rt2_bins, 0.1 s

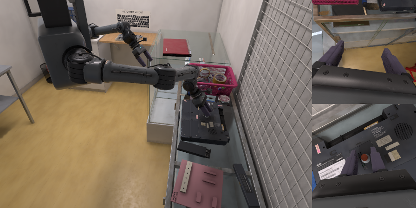R 676 -354 1020, 41 -50 -77, -77 -63 0, 33. L 507 160 1153, 43 -51 -74, -77 -64 0, 94. Base. Camera -7 -1024 1758, 36 71 -60, 90 -43 2

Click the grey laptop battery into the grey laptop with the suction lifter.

0 128 128 128 128 128 128 254 128 128 128 128 128 128 0 128 128 128
